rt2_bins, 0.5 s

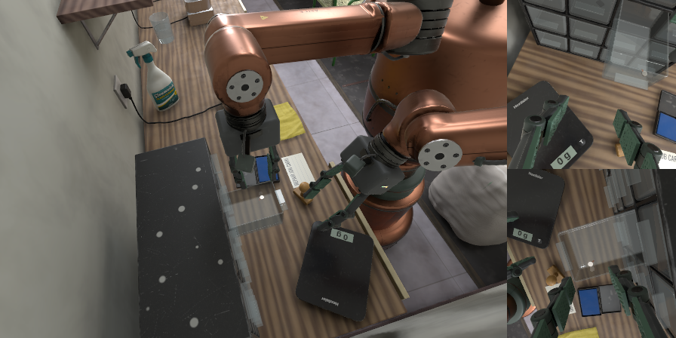R 703 -130 272, -4 1 -100, 86 -51 -4, 53. L 643 -1 208, 46 -26 -85, -49 -87 0, 68. Camera 899 102 746, -35 -44 -83, -71 70 -7

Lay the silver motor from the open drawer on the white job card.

0 130 130 127 128 128 130 158 128 128 128 128 128 128 129
